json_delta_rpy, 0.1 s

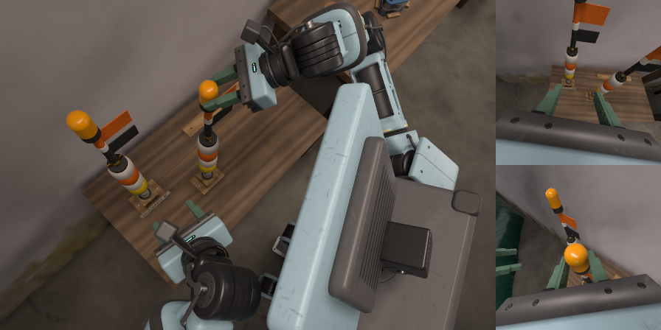R 531 -122 1201, 68 46 -58, 56 -83 0, 35. L 480 101 1127, 63 -31 -71, -44 -90 0, 60. Base. Camera 390 144 1698, 3 -33 -94, -89 -44 13

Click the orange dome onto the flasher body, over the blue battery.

{"right": {"position": {"x": -0.2, "y": -0.2, "z": 3.9}, "rotation": {"roll": 0.4, "pitch": -0.3, "yaw": 0.0}, "grip": 0.00}}
